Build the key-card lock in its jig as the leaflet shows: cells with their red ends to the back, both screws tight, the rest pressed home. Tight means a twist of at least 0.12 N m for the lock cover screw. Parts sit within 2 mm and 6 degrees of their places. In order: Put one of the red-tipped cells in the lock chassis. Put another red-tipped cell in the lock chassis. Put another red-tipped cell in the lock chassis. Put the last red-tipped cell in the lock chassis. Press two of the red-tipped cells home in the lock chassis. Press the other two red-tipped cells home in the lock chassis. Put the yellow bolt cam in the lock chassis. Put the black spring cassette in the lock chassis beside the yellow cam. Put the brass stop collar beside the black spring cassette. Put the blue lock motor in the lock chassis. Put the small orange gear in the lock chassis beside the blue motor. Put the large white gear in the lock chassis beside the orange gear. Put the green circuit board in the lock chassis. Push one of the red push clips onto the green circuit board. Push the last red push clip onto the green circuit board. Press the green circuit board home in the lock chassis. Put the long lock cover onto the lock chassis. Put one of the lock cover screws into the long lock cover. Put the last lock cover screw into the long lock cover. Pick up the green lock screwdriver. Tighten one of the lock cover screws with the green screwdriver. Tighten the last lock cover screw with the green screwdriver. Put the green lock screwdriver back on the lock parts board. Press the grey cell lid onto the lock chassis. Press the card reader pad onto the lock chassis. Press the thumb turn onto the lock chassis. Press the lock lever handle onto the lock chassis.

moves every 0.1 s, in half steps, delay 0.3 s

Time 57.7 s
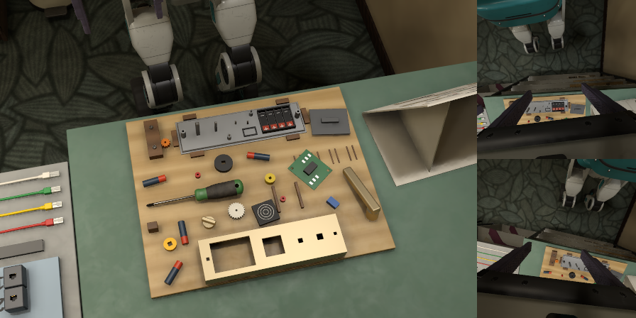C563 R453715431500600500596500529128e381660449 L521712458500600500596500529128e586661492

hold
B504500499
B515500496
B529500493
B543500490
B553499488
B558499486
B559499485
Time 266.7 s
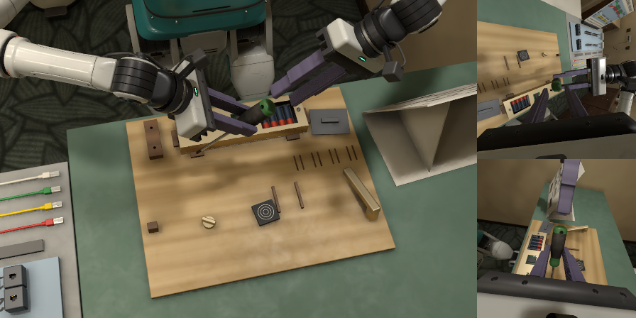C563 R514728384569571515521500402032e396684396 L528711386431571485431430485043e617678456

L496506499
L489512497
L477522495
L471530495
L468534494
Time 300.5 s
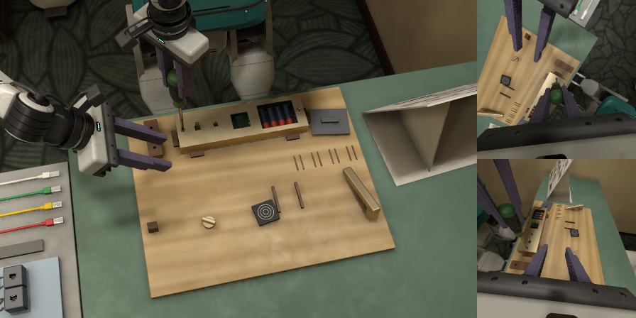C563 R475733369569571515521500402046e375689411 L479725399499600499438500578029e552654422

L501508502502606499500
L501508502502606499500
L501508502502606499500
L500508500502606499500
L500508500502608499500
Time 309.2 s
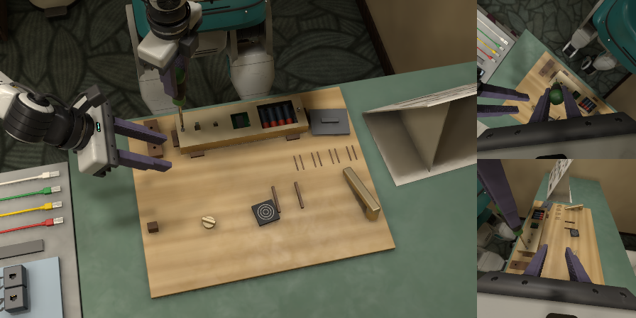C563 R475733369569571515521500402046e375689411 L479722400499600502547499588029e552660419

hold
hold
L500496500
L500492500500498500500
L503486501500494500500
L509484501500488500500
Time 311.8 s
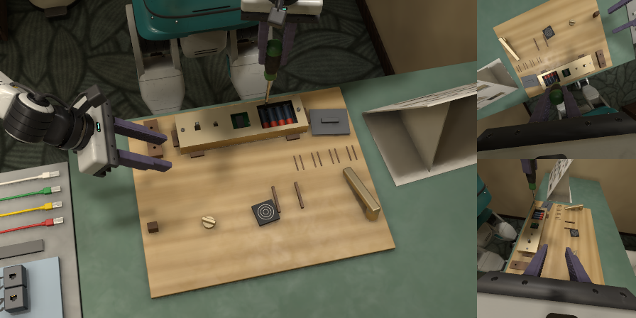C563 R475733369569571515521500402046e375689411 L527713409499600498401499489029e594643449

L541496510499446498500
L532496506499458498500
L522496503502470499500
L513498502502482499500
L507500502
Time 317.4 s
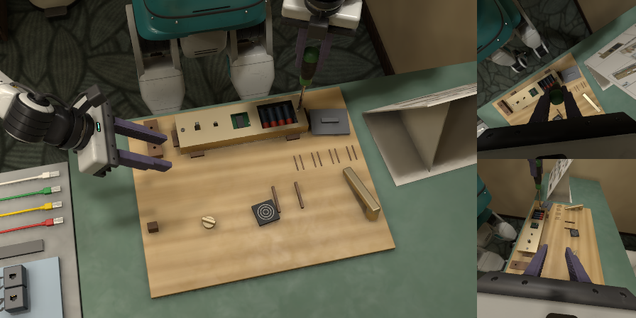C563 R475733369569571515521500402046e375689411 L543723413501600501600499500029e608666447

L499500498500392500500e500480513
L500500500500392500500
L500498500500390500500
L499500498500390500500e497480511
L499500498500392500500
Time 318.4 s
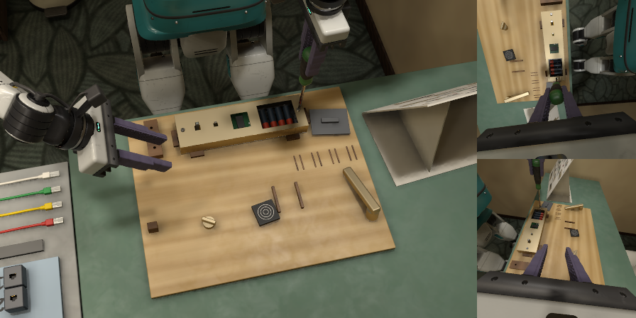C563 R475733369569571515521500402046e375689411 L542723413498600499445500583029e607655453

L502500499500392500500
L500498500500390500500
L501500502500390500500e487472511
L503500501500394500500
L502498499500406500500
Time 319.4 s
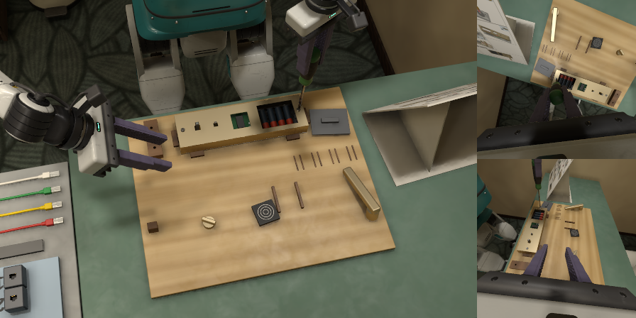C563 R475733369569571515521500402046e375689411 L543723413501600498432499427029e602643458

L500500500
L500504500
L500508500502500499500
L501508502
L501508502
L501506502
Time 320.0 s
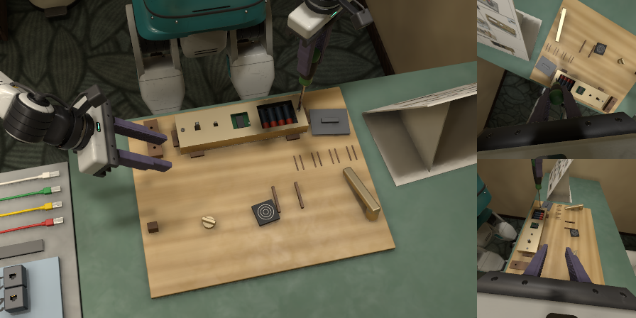C563 R475733369569571515521500402046e375689411 L543723413501600498432499427029e602643458

hold
hold
L500506500502524499500
L500506500502552499500
L500506500500578500500
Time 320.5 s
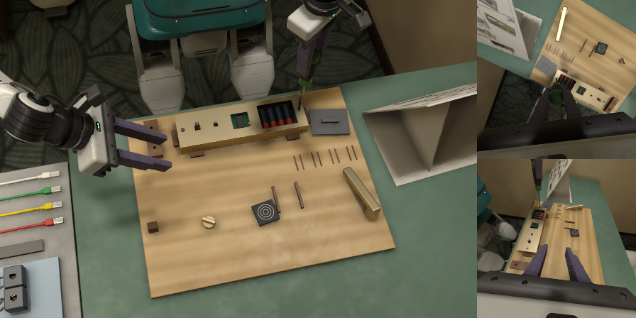C563 R475733369569571515521500402046e375689411 L543724413501600499430500428029e602643458

L501506502501596502500e515526493
L501506502501604502500
L500506500502606499500
L500506500502606499500e511526490
L501506502500606500500
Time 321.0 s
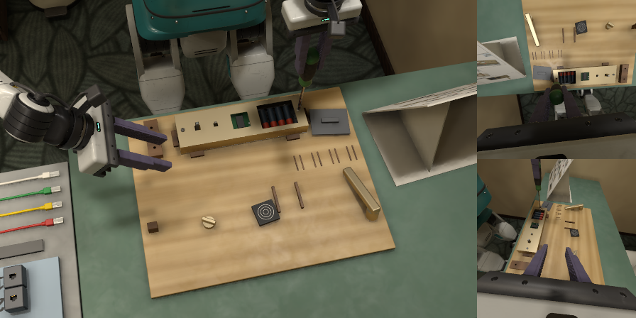C563 R475733369569571515521500402046e375689411 L543724413500600498400500491029e605649456

L501506502500606500500
L501506502502606499500e506522487
L503506501502606499500
L503506501502606499500
L503506501502606499500e504522488
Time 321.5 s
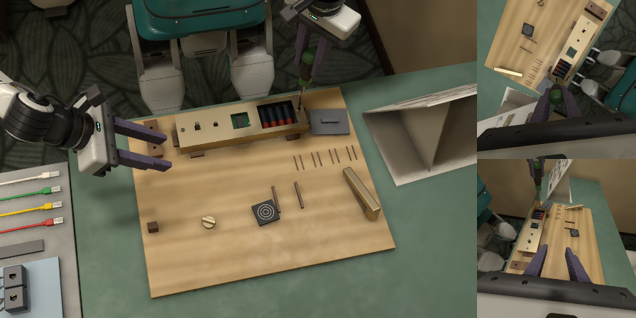C563 R475733369569571515521500402046e375689411 L542724413498600499446500584029e607655453

L501506502502606499500
L501506502500608500500e501518489
L503506501500608500500
L503506501500606500500
L503506501502606499500e500518487
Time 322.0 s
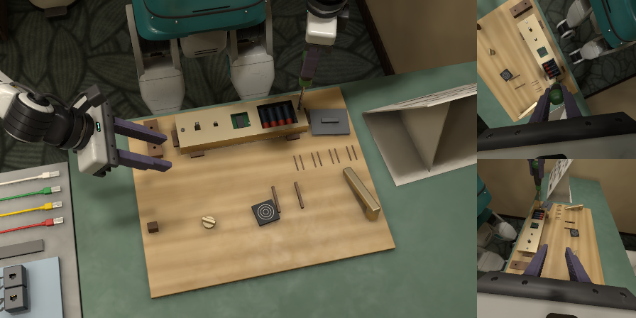C563 R475733369569571515521500402046e375689411 L542724413498600501532500595029e608661450

L502506499502606499500
L503506501500606500500
L503506501500606500500e499516492
L502506499500606500500
L500506500499606498500
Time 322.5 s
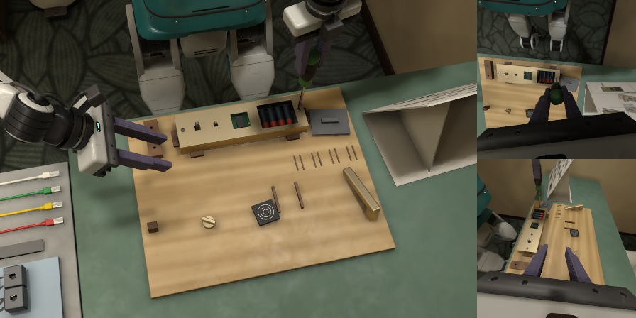C563 R475733369569571515521500402046e375689411 L543724413499600502597500526029e609666447

L500504500500604500500
L502504499500588500500e501512496
L502504499500564500500
L500496500500524500500
L500490500500488500500
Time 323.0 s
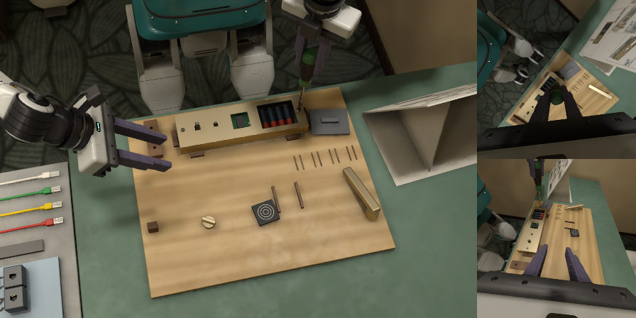C563 R475733369569571515521500402046e375689411 L543724413501600501575500433029e608670445

L500488500500456500500
L499494503500432500500
L498500501500412500500e498482507
L500500500500398500500
L500498500500394500500e499478511
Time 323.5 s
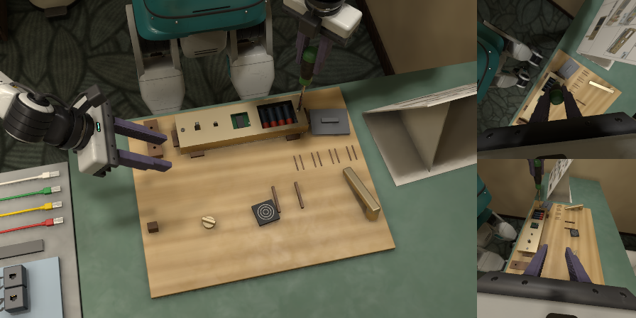C563 R475733369569571515521500402046e375689411 L543723413501600501588500453029e608669446

L498500501500392500500
L497500499500392500500
L499500498500392500500e500480513
L500498500500392500500
L498498501500392500500
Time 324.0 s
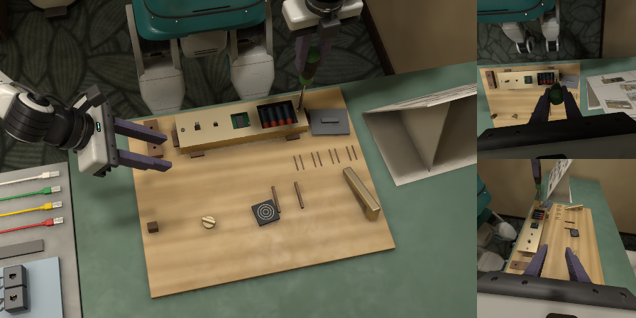C563 R475733369569571515521500402046e375689411 L542723413500600502587500549029e608664448

L499500498500392500500e497480511
L499500498500390500500
L500500500500390500500
L500500500500392500500e496476512
L501500497500392500500
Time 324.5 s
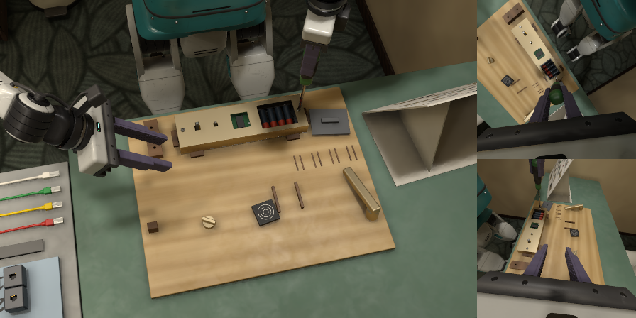C563 R475733369569571515521500402046e375689411 L542723413498600501493499600029e608658451

L500498500500392500500
L500500500500392500500e492476513
L502500499499392498500
L502498499499390498500
L500498500500390500500e487472513
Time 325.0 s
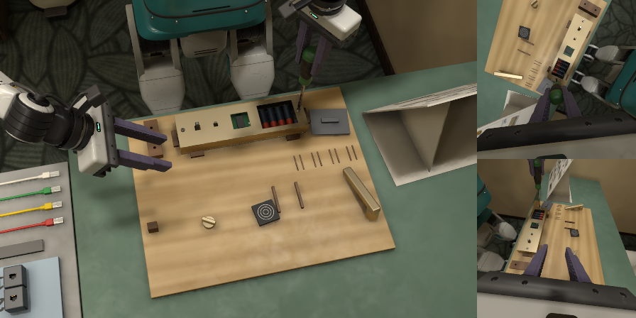C563 R475733369569571515521500402046e375689411 L542723413498600500416499554029e606652454

L502500499500392500500
L502500499499394498500
L500500500499406498500e484472509
L500498500500424500500
L501498502500454500500
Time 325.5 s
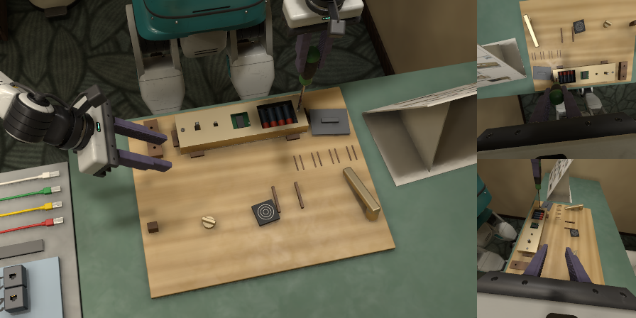C563 R475733369569571515521500402046e375689411 L543723413500600499410500456029e603645457

hold
hold
hold
L500502500500500500500
L500504500
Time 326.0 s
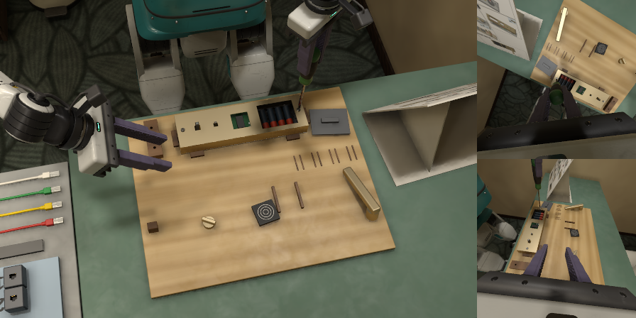C563 R475733369569571515521500402046e375689411 L543723413501600499432500427029e601642459

L500506500
L500508500
L500508500
L500506500
L500506500
hold
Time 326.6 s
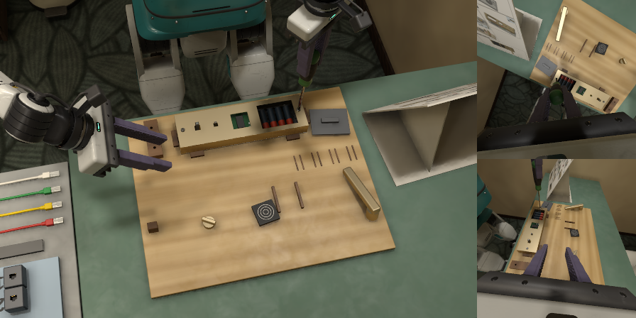C563 R475733369569571515521500402046e375689411 L543724413501600499432500427029e601642458

hold
L502506499500524500500
L500506500500552500500
L500506500500578500500e513520494
L500506500500596500500
L500506500500604500500
L502506499500606500500e514526491
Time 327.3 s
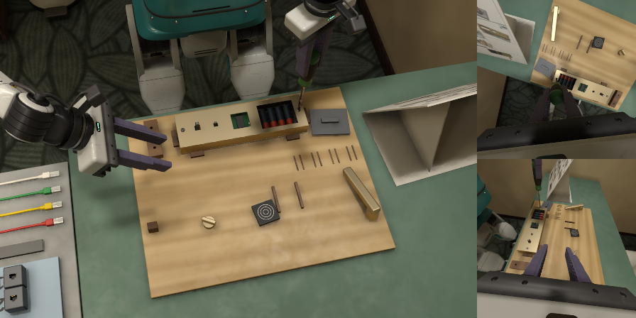C563 R475733369569571515521500402046e375689411 L543724413501600498411500454029e602645457

L502506499500606500500
L500506500500606500500
L500506500500606500500e509524489
L502506499500606500500
L503506501500606500500
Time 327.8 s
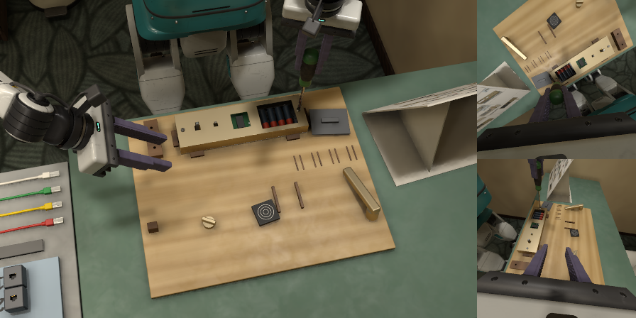C563 R475733369569571515521500402046e375689411 L542724413499600499408500539029e606652454

L503506501500606500500e505522490
L500506500500606500500
L500506500500606500500
L503506501500606500500e503520491
L503506501500606500500
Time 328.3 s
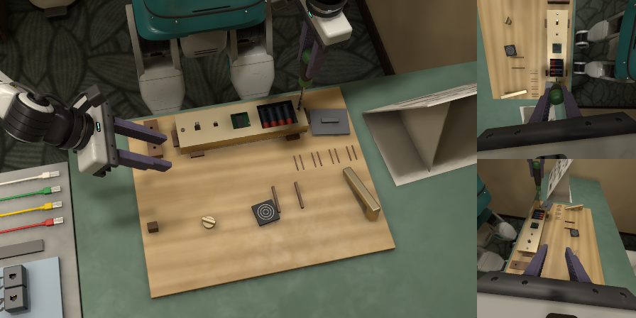C563 R475733369569571515521500402046e375689411 L542724413498600500483500598029e608658452

L503506501500606500500
L502506499499606498500e500518487
L502506499499606498500
L502506499500606500500
L502506499500608500500e499516492
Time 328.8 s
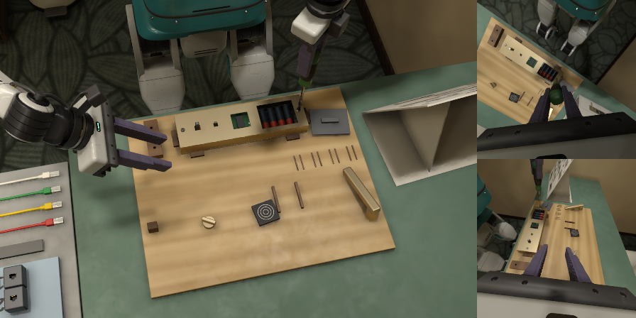C563 R475733369569571515521500402046e375689411 L542724413499600501573500569029e608663449

L502506499500608500500
L502506499500606500500
L502506499500602500500e499516492
L502506499500586500500
L500504500500564500500
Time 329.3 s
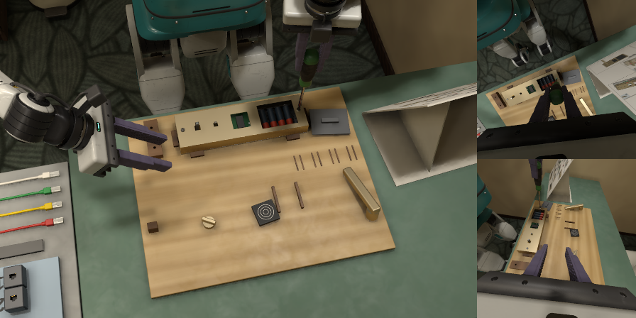C563 R475733369569571515521500402046e375690411 L543724413501600502594500467029e608668446

L500496500500526500500
L500490500500488500500
L500488500498454501500
L501494502500432500500e501482508
L501500502500412500500
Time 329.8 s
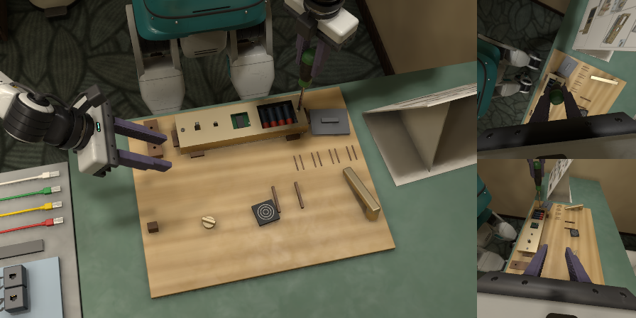C563 R475733369569571515521500402046e375690411 L543724413501600502572500430029e608669445

L500500500500400500500
L498500501500394500500e499482509
L497500499500392500500
L497498499500392500500
L500498500500392500500e497480511
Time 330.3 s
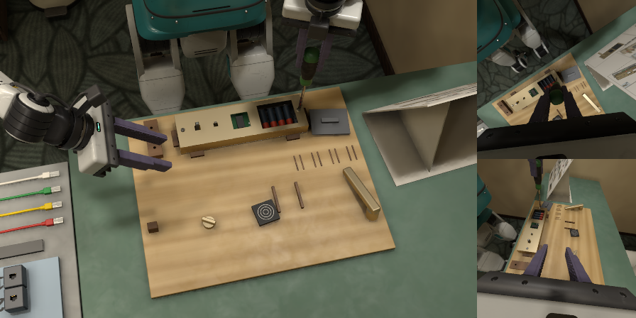C563 R475733369569571515521500402046e375689411 L543723413500600502600500499029e608665448

L500500500500390500500
L498500501500390500500e498478513
L499500498500392500500
L499500498500392500500
L499500498498392501500e496478514
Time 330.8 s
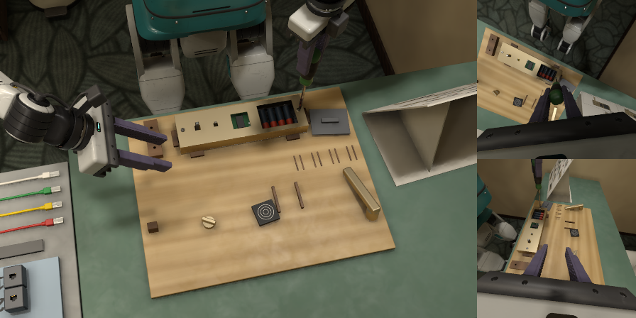C563 R475733369569571515521500402046e375689411 L543723413499600501552499586029e608660450

L500500500500392500500
L500498500500392500500
L501498497500392500500e491474511
L502500499500392500500
L500500500500390500500
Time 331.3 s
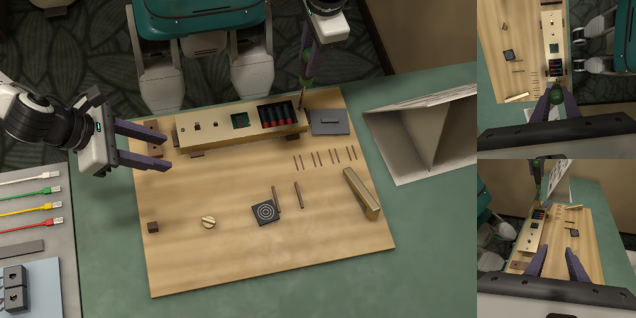C563 R475733369569571515521500402046e375690411 L542723413498600500454499589029e607654453

L500500500499390498500e489472512
L502498499499392498500
L502498499500392500500e484468514
L502500499500394500500
L500500500499406498500
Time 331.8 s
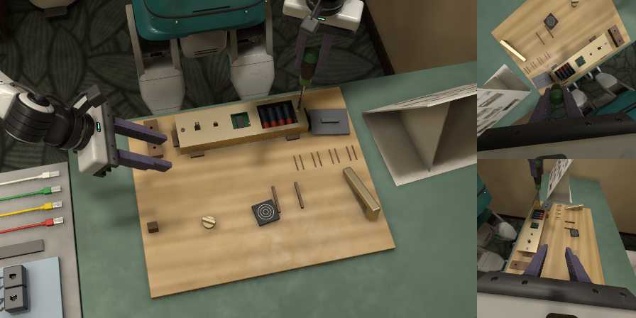C563 R475733369569571515521500402046e375689411 L543723412500600499400500496029e604647457

L500498500500422500500
L500498500500454500500
hold
hold
L500500500500500500500
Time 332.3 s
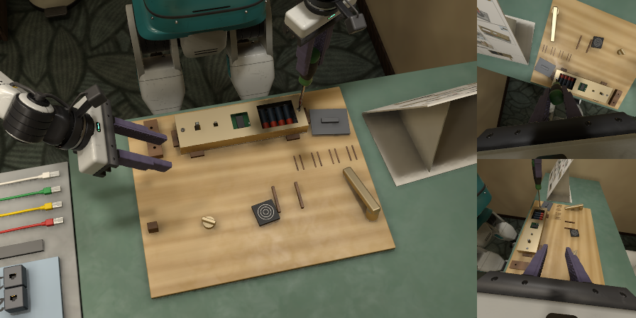C563 R475733369569571515521500402046e375689411 L543723412501600499430500429029e600641459

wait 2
L500502500
L501504502
L501506502
L501508502
L500508500
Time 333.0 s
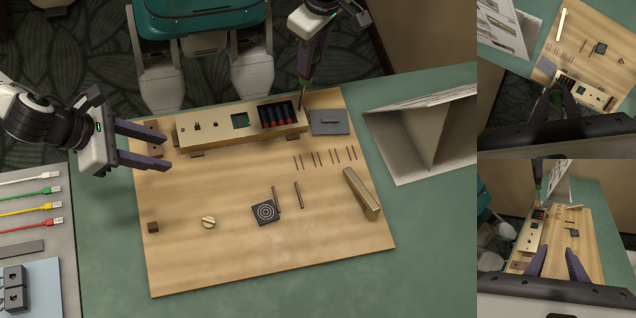C563 R475733369569571515521500402046e375689411 L543723412501600499432500427029e600641459

L501506502500500500500
L501506502
hold
hold
L500506500500524500500
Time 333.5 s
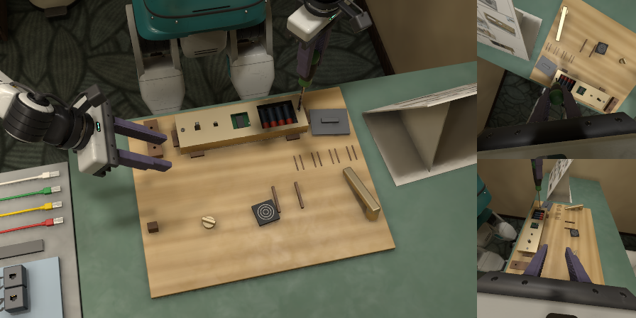C563 R475733369569571515521500402046e375689411 L543724413501600498432499427029e600641459

L500506500500550500500e507512496
L500506500500576500500
L500506500500596500500
L500506500500606500500e517530488
L500506500502606499500
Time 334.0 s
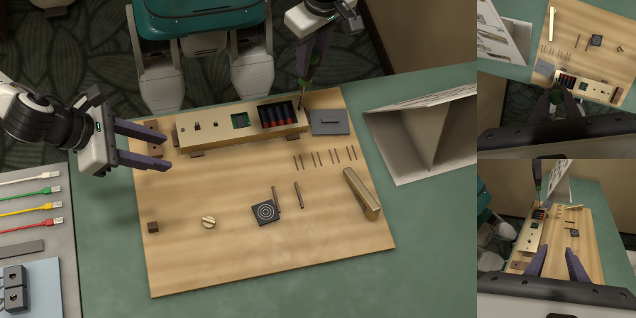C563 R475733369569571515521500402046e375689411 L543724413500600498412499453029e602644458

L500506500500606500500
L503506501500606500500e512526492
L501506502500608500500
L501506502502608499500
L500506500502606499500e506522487
